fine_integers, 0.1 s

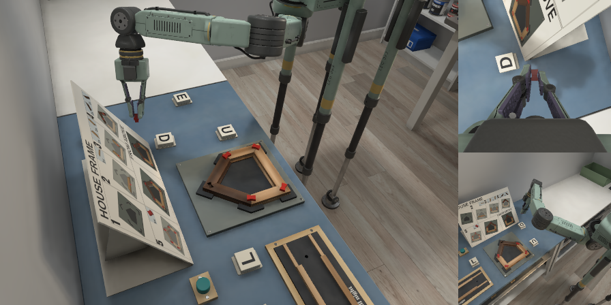R 784 94 98, 15 35 -93, 93 -37 1, 13. Base. Camera 895 918 755, -32 -62 -72, -91 42 4
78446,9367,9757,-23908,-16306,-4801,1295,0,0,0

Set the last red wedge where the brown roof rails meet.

74572,12899,9657,-23288,-17080,-4498,25,6,-3,-1
